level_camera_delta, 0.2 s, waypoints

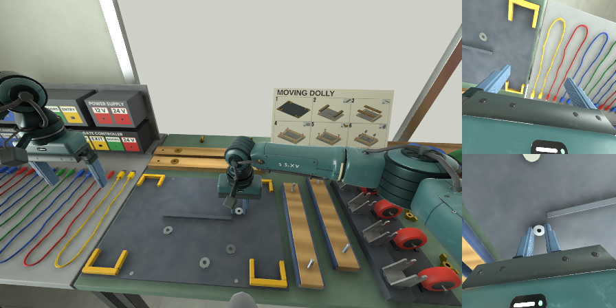R 24 468 356, 1 100 2, -100 0 6, 22. L -362 318 324, 0 100 0, -100 0 5, 110. Base. Camera 482, 0 60 80, 100 0 0

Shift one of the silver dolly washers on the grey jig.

R500500501500500500511 L500500500 B500500500
